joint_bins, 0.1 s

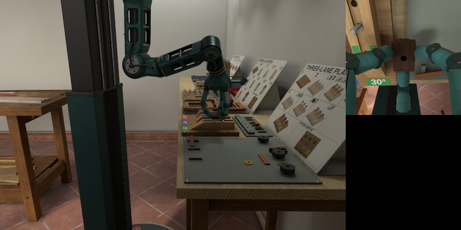R joints 7 -11 120 38 -96 113, 331 39 89, 0 -1 -100, -35 -94 1, 31, tips 0 -24 153, 22 12 153, -20 12 152. Torso joints 841. Base. Camera 356 -823 321, -21 94 -26, 98 21 -1

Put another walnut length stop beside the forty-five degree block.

110 130 132 122 134 145 28 128 128 128 128 128 128 128 128 128 128 128 128 128
